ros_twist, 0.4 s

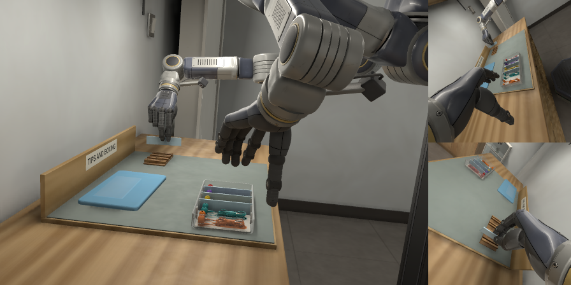R 614 -183 74, 0 10 -100, -1 100 10, 0, tips 15 40 124, 24 53 126, 6 53 126, -10 42 56, -22 41 51. L 349 393 145, 8 -18 -98, -40 89 -20, 96, tips 15 12 123, 21 -106 124, 4 -106 125, -13 -107 122, -28 -104 102. Base. Camera 359 977 313, 9 -97 -21, -99 -11 8

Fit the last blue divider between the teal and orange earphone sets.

right_twist: {linear: {x: -0.052, y: 0.107, z: 0.016}, angular: {x: -0.08, y: -0.01, z: 0.00}}
right_gripper: {position: 0.000}
right_thumb: {thumb_x: 0.000, thumb_y: 0.000, thumb_z: 0.000}
right_index: {index_x: 0.000, index_y: 0.000, index_z: 0.000}
right_middle: {middle_x: 0.000, middle_y: 0.000, middle_z: 0.000}
right_ring: {ring_x: 0.000, ring_y: 0.000, ring_z: 0.000}
right_little: {little_x: 0.000, little_y: 0.000, little_z: 0.000}
left_twist: {linear: {x: 0.000, y: 0.000, z: 0.000}, angular: {x: 0.00, y: 0.00, z: 0.00}}
left_gripper: {position: 0.096}
left_thumb: {thumb_x: 0.000, thumb_y: 0.000, thumb_z: 0.000}
left_index: {index_x: 0.000, index_y: 0.000, index_z: 0.000}
left_middle: {middle_x: 0.000, middle_y: 0.000, middle_z: 0.000}
left_ring: {ring_x: 0.000, ring_y: 0.000, ring_z: 0.000}
left_little: {little_x: 0.000, little_y: 0.000, little_z: 0.000}
cmd_vel: {linear: {x: 0.000, y: 0.000}, angular: {z: 0.000}}
